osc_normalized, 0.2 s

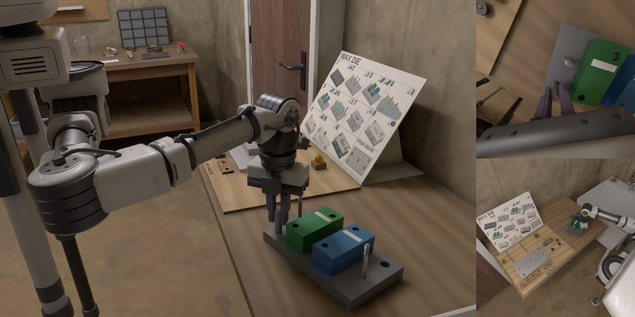R 582 -261 66, 1 1 -100, 70 -72 0, 15. Base. Camera 305 -868 519, 28 86 -43, 94 -33 -5

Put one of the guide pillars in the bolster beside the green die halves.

[0.001, 0.000, -0.002, -0.002, -0.004, 0.000, 0.47, 0.000, 0.000, 0.000]
